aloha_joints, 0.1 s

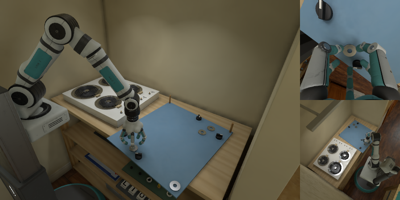R joints 58 32 115 0 33 53, 312 -404 66, 0 0 -100, -35 -94 0, 62, tips 0 -39 147, 37 -12 147, 23 32 147, -23 31 147, -37 -12 147. Torso joints 773. Base. Camera -267 -853 761, 74 44 -51, 53 -85 2
[1.014, 0.567, 1.999, 0.002, 0.576, 0.917, 0.39, 0.000, -0.039, 0.147, 0.037, -0.012, 0.147, 0.023, 0.032, 0.147, -0.023, 0.031, 0.147, -0.037, -0.012, 0.147, 0.773, 0.000, 0.000, 0.000]

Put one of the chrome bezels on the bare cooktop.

[1.014, 0.577, 1.997, 0.002, 0.567, 0.917, 0.39, 0.000, -0.039, 0.147, 0.037, -0.012, 0.147, 0.023, 0.032, 0.147, -0.023, 0.032, 0.147, -0.038, -0.012, 0.147, 0.772, 0.000, 0.000, 0.000]
